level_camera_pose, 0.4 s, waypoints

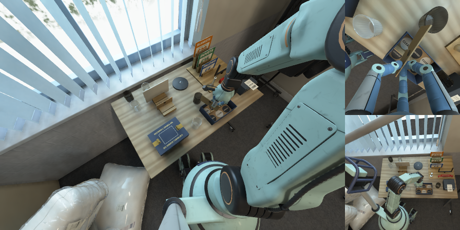R 241 557 322, -1 100 -1, 68 2 73, 0, tips 0 -8 146, 6 5 145, -5 5 146. Base. Camera 690, 0 91 42, 100 0 0
R560639331499600499568502573000t500500500i500500500m500500500 B500500500

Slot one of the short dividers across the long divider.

R571642327500600498583501556001t500514491i486490490m515490489
